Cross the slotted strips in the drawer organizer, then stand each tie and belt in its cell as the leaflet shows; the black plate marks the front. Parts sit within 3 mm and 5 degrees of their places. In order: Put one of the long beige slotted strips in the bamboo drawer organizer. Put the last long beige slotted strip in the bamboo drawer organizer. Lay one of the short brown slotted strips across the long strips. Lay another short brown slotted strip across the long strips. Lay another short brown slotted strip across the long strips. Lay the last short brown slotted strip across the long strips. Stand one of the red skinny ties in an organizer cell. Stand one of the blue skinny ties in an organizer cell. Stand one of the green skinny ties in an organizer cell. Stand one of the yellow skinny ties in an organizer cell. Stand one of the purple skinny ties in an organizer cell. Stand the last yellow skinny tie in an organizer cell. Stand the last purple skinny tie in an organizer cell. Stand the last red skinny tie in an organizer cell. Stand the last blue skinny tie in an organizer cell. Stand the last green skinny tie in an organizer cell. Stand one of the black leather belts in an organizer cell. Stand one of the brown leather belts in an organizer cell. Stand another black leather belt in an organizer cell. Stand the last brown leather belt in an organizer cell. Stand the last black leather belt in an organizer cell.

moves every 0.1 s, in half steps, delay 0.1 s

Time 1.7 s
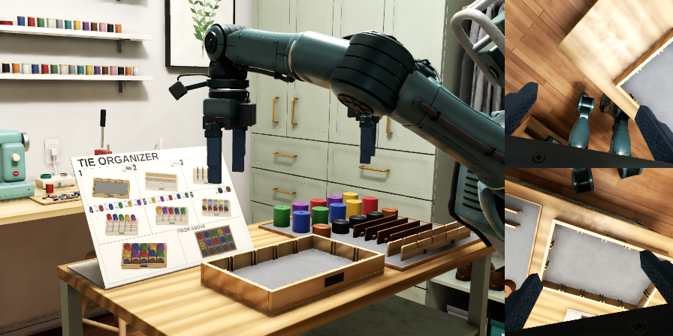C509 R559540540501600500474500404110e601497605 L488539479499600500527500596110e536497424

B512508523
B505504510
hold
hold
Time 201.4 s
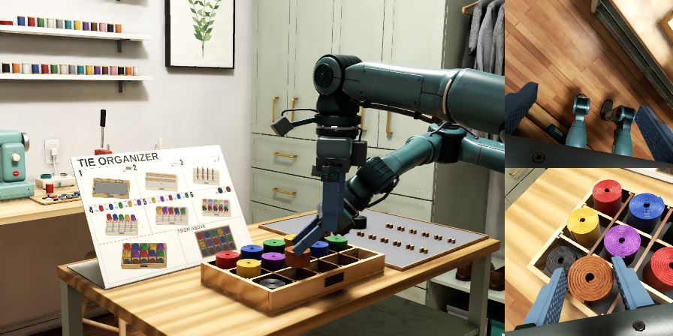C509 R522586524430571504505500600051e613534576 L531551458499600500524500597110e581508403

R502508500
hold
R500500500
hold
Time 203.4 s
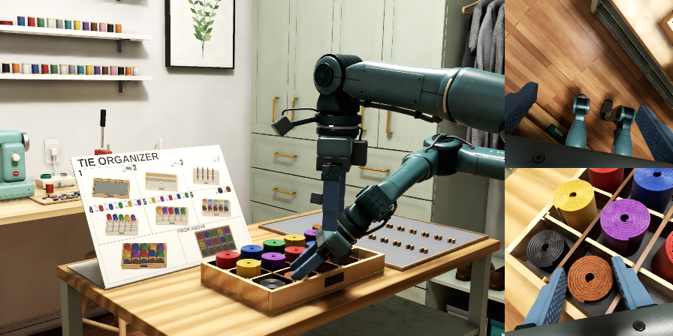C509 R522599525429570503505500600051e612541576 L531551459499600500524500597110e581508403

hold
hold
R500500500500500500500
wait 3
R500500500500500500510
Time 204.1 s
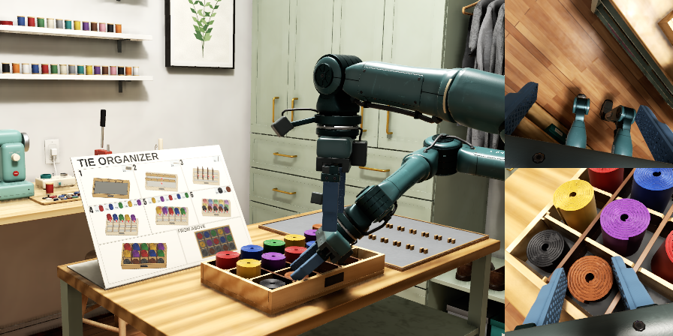C509 R522599525429570503505500600051e612541577 L531551458499600500524500597110e581508403

R500500500500500500505
hold
hold
R498494500
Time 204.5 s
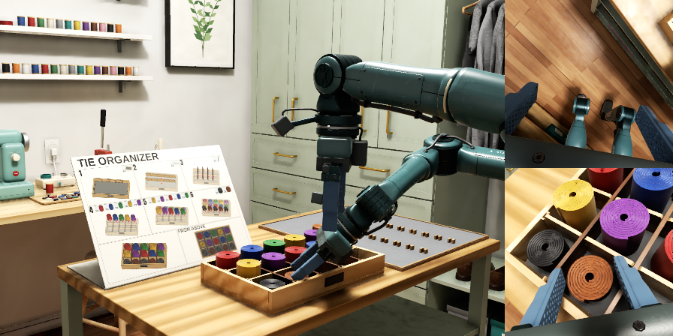C509 R522599525429570503505500600055e612541577 L531551459499600500524500597110e581508403

R498476500500500498500
R501454506
R510438523500502500500
R521440546500506500500
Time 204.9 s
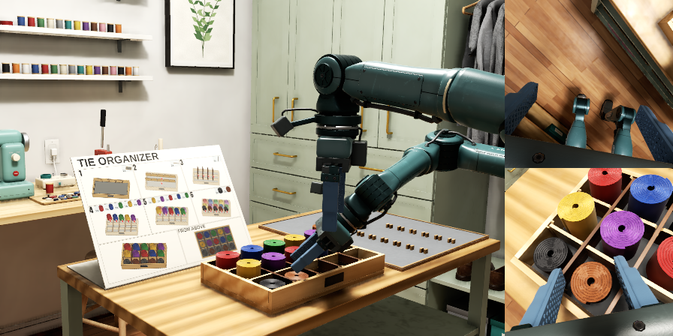C509 R522592526429571503505500600056e612539577 L531551458499600500524500597110e581508403

R531464573500508500500e547478546
R539490593500510500500e558492555
R542500600500512500500e564500556
R542502600500512498512e565506552
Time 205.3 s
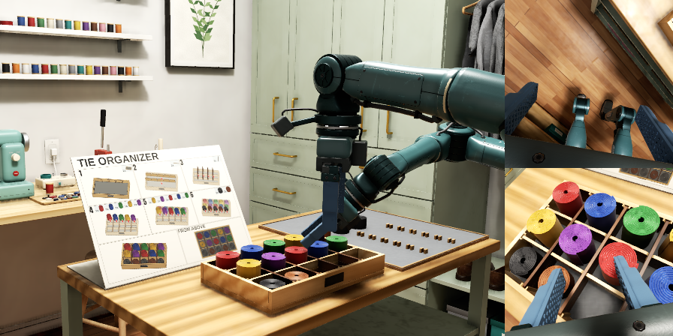C509 R530585543429570508512500599056e622534587 L531551459499600500524500597110e581508403

R542500598500512498500e569504547
R542500598500512500500e568506541
R542500598500512500500e572508539
R542500598500512500500e570510533
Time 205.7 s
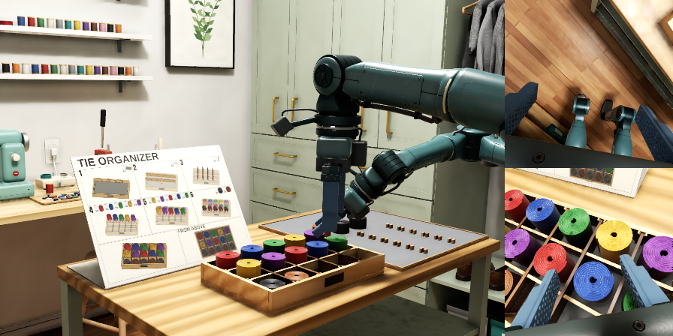C509 R538585564431571514521501598068e637536597 L531551458499600500524500597110e581508403

R542500598500512500500e567512527
R544500598500512500500e569510523
R544502598500510500500
R542500598502510500500
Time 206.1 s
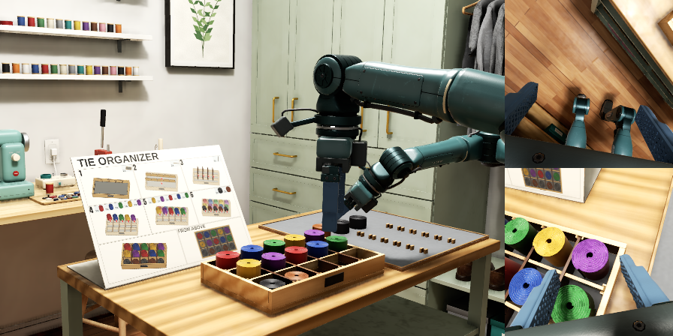C509 R548585586432570520529501596068e652538604 L531551458499600500524500597110e581508403

R542500598500512498500
R542500598500512498500
R544500598500512500500
R544500600500512500500
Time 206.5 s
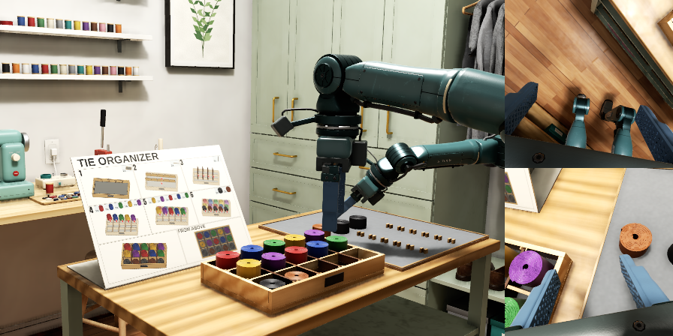C509 R556585608434571526537500593068e665542607 L531551459499600500524500597110e581508403

R544500598500512500500
R542500598502512500500
R542500598502512500500
R544500598500512500500
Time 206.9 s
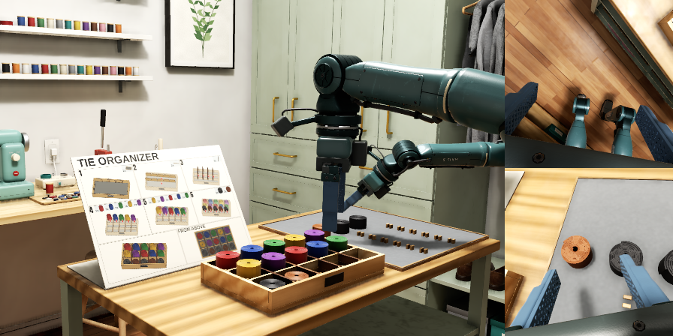C509 R566585629437571532545500589068e675545607 L531551459499600500524500597110e581508403

R544500598500512500500
R541504592500512500500
R536512581500510500500
R526524562500506500500
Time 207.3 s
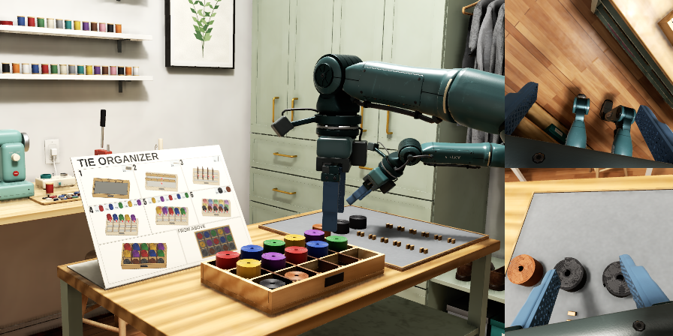C509 R574585650440571537552500585068e680546607 L531551459499600500524500597110e581508403

R513532533500504500500
R505534512
R500526502e498498498
R500516500e498496498
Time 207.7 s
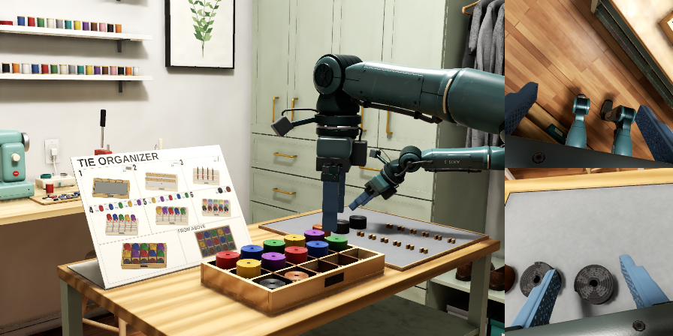C509 R577592657441571538554500584068e680547607 L531551458499600500524500597110e581508403

Re500498498
hold
hold
hold
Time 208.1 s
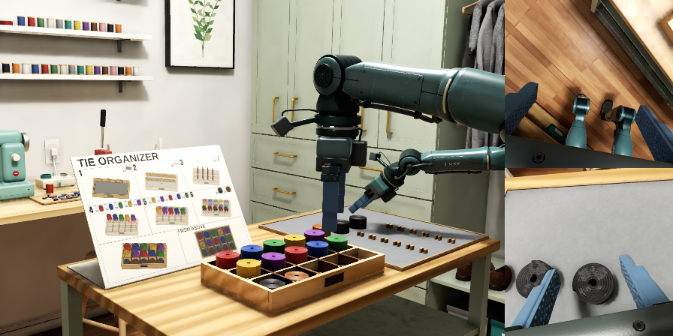C509 R577593657441571538554500584068e679547607 L531551458499600500524500597110e581508403

R502514498
R502526498502500500500
R502528498
R500524498
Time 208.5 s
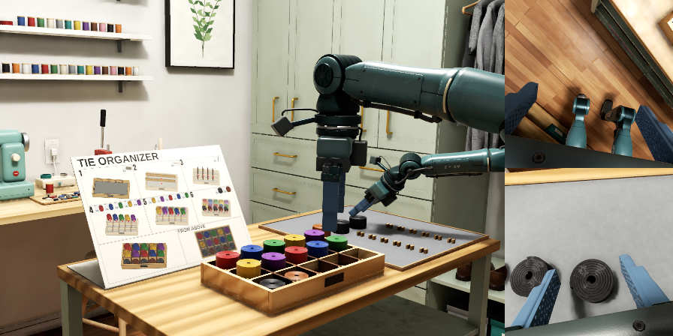C509 R577597656441570539555500584068e680547607 L531551459499600500524500597110e581508403

R500514500
hold
hold
R500500500500500500479
hold
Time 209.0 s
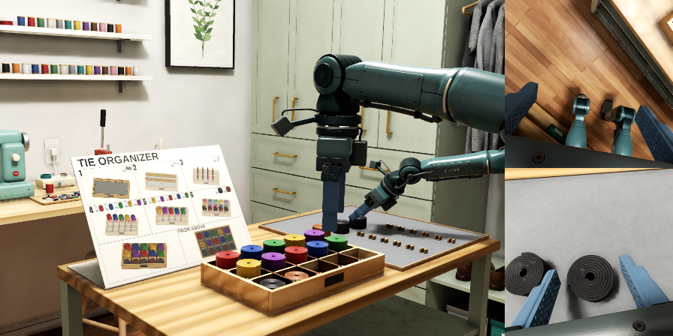C509 R577599656441570539554500584068e679547607 L531551459499600500524500597110e581508403

hold
hold
hold
hold
R500500500500500500495
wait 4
R500478500
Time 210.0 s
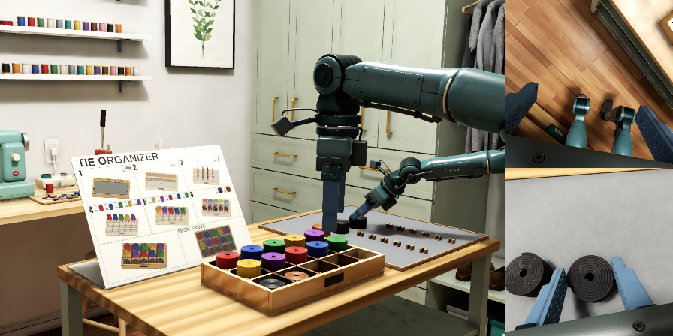C509 R577599656441570539554500584050e679547607 L531551459499600500524500597110e581508403

R500452498
R494426484500498500500
R486418465500496500500
R476438436500492500500
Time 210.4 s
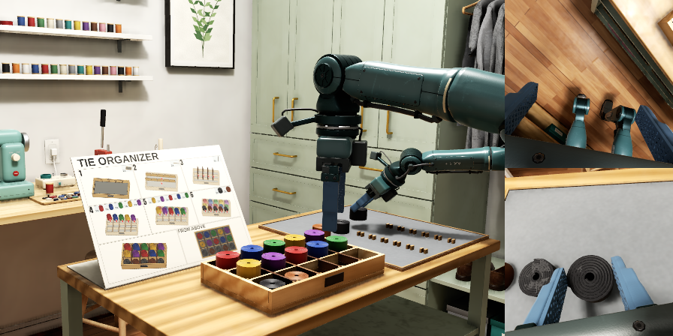C509 R577593656441570539554500584050e680547607 L531551459499600500524500597110e581508403

R465468411500488500500
R460490397498486500500
R459498394498486500500e484488502 Le500502500
R459500394500486500500
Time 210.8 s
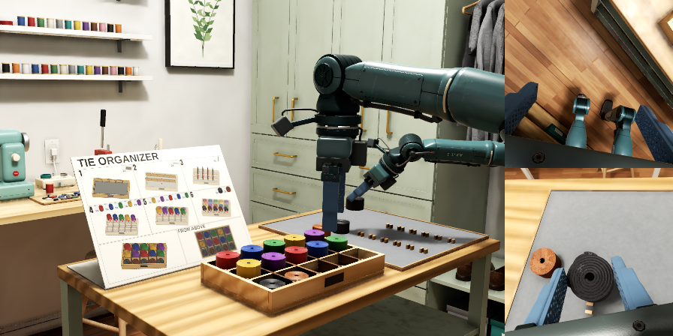C509 R571581637438571534547500588050e680546607 L531551459499600500524500597110e581508403

R461498395500486500500
R461502393500486500500
R461500395500486500500
R461500393500486500500
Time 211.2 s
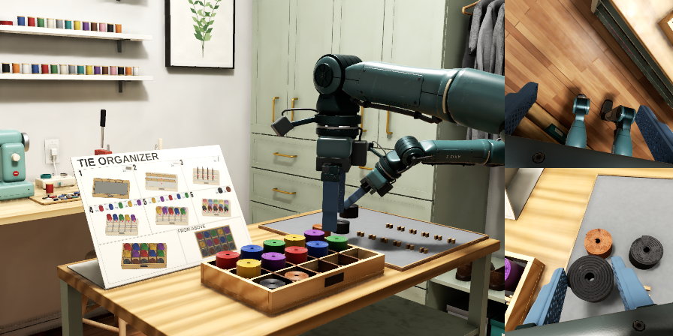C509 R562581614434570527538500593050e674543607 L531551459499600500524500597110e581508403

R461500393500486500500e447482495
R459498396498486500500e441480492
R459498396498486500500e437480488
R461500395500488500500e434478484
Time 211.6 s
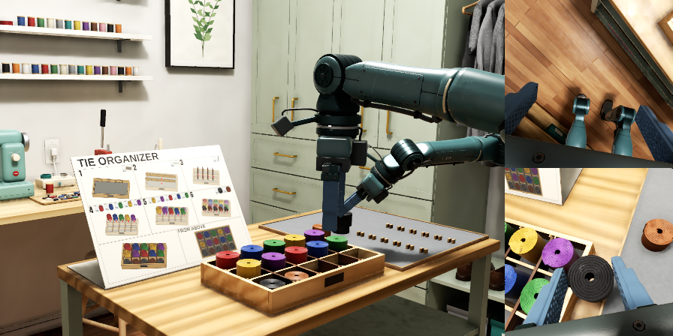C509 R554581591432571520528500596050e662540606 L531551459499600500524500597110e581508403

R463500393500486500500
R461498393500486500500
R461500395500486500500
R461500395500486500500e426484465
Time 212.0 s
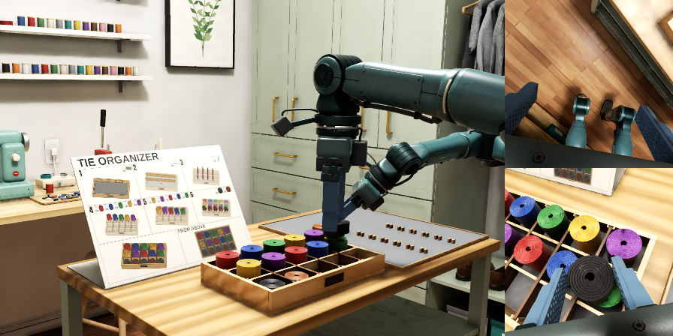C509 R546581568431571513518500598050e647536602 L531551459499600500524500597110e581508403

R461500395498486502500e428484461
R464500397500488502500
R467506409500488500500
R478522440
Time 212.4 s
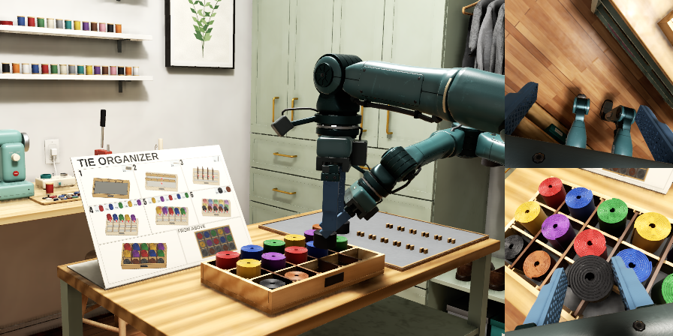C509 R538582545429571506509500600050e631533593 L531551459499600500524500597110e580508403

R489534471498496500500
R497530492
R500518500
R502508500
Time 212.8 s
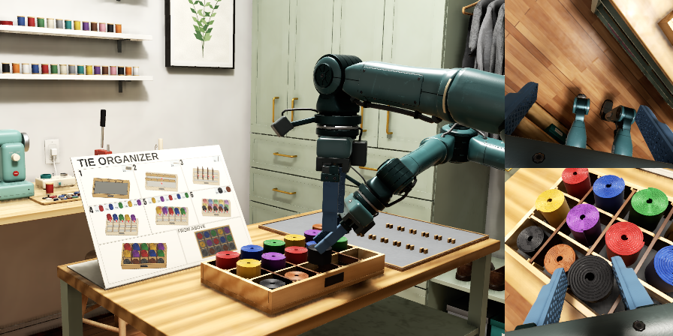C509 R535587536430571503505501600050e625536589 L531551459499600500524500597110e580508403

hold
R500500500
hold
R500502502
R500516502502500500500
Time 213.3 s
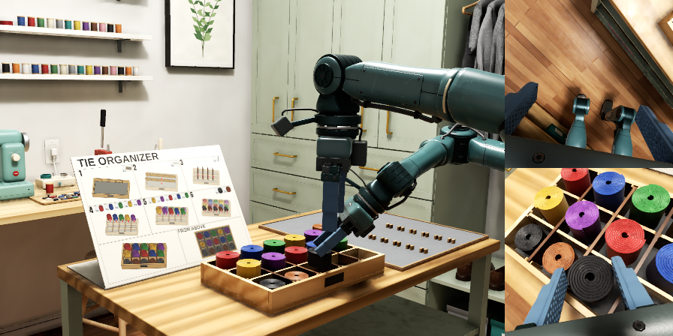C509 R535589536430571503505501600050e625536589 L531551459499600500524500597110e580508403

R498530502e496508498
R498540500e491514495
R500542500e496520500
R500532500e496514498
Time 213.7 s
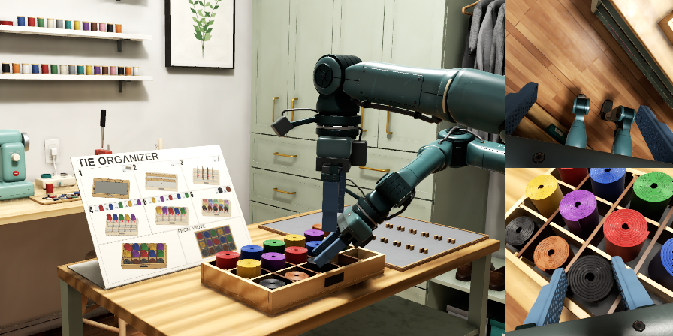C509 R535595536430571503505500600050e624538589 L531551458499600500524500597110e580508403

R500520502
R500510500
R500506500500500500500
hold
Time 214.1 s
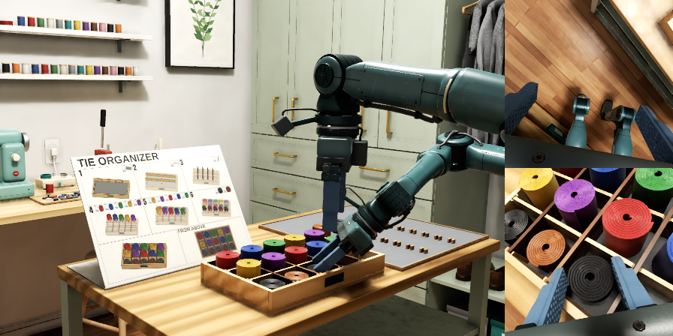C509 R535599536429570503505500600050e623541589 L531551458499600500524500597110e581508403

hold
R500500500500500500500
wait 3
R498500500500500500510
R500500500500500500505
hold
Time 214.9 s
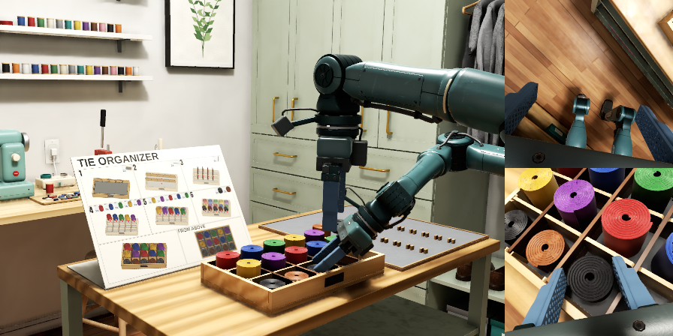C509 R535599537429570503505500600055e623541589 L531551459499600500524500597110e581508403

hold
R498496500
R498480500
R501456506
R504434520500502498500
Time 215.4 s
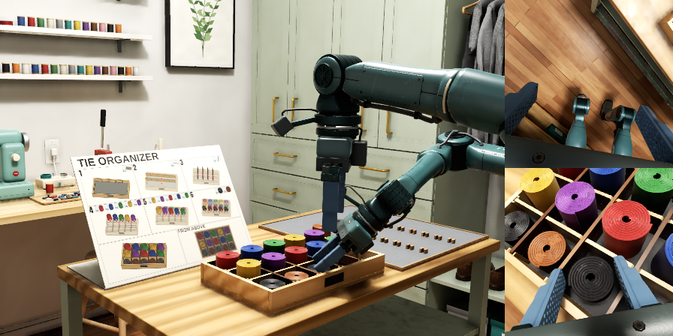C509 R535597536429570503505500600055e624540589 L531551459499600500524500597110e581508403

R506436544500504498500
R510462575500506500500e547482529
R514490597500508500500e556494535
R514500605500510500500
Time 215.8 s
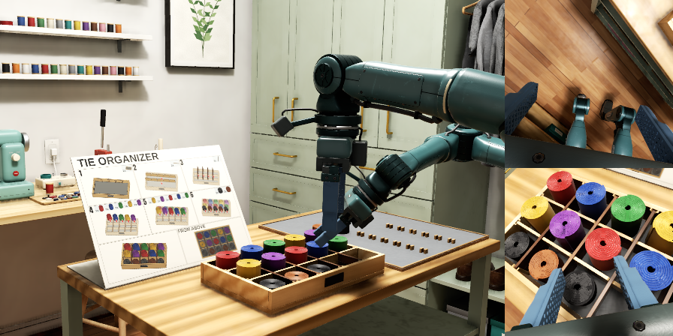C509 R536585546429571505507500600055e631535593 L531551458499600500524500597110e581508403

R514500605500510500513
R514500605500508500500
R514500605500508500500
R516502605502510500500e546504518
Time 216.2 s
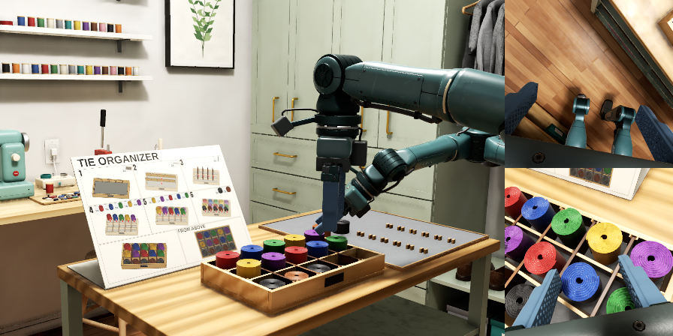C509 R539585569430571509514500599068e643537600 L531551459499600500524500597110e581508403

R514500605502510500500
R514498605500508500500
R514500605500508500500
R514502603500508500500
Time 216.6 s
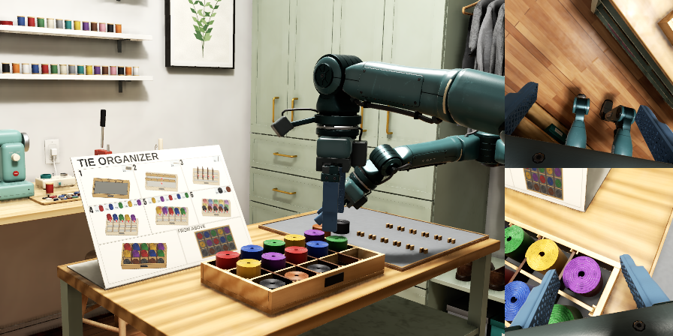C509 R542585592431571515520500598068e653539604 L531551458499600500524500597110e581509403

R514500603500510500500
R516498605500510500500e519502504
R516502599500508500500e512502503
R512514583500508500500e504506502
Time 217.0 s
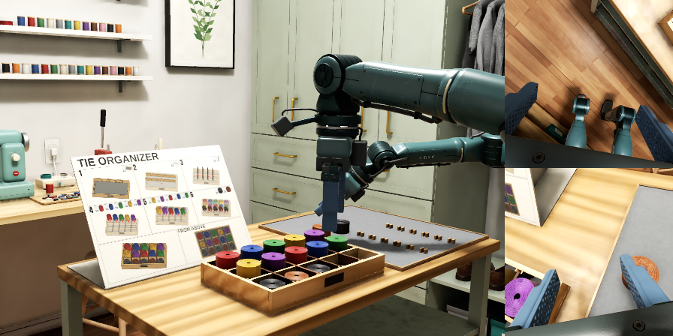C509 R545585615432571519527500596068e658541605 L531551459499600500524500597110e581508403

R508526561e498508500
R503534534
R501534512502502500500
R500524502
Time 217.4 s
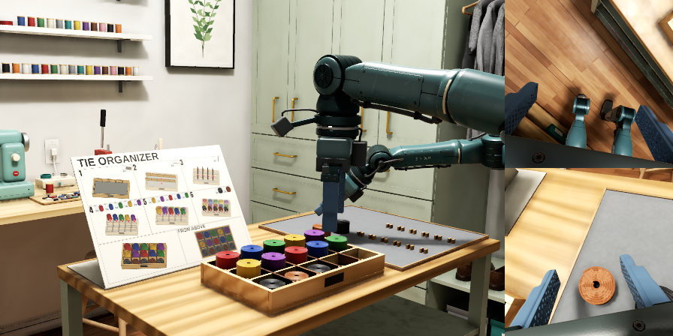C509 R546590628433571521530500595068e658542605 L531551458499600500524500597110e581509403

R500514498500500500500
hold
R500502500
hold
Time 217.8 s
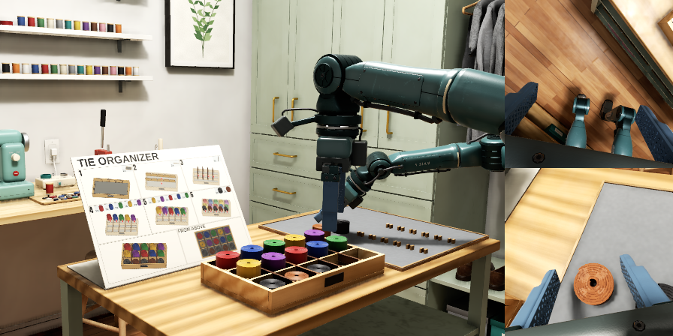C509 R547593629433571522531500595068e658543605 L531551459499600500524500597110e581508403

hold
R502514498
R502526498
R502530498
R502526498
